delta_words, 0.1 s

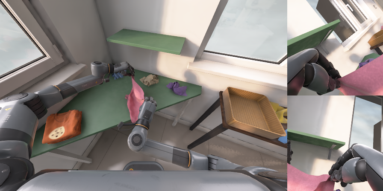R 14 430 321, 3 49 87, 49 -77 41, 0, tips 16 48 123, 24 55 126, 6 50 125, -13 48 121. L -81 431 549, 55 80 23, -74 60 -31, 0, tips 15 -43 123, 24 -51 125, 6 -51 127, -13 -47 121. Base. Head 0 50. Camera 1407, 0 77 64, 100 0 0

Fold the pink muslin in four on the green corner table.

R right 17 down 15 away 7 tipnear 1 tipright 2t505528487i498479491m500491496r500500500 L right 18 down 14 away 6 tipright 1t506472486i499517492m500513493r500500500 B500500500
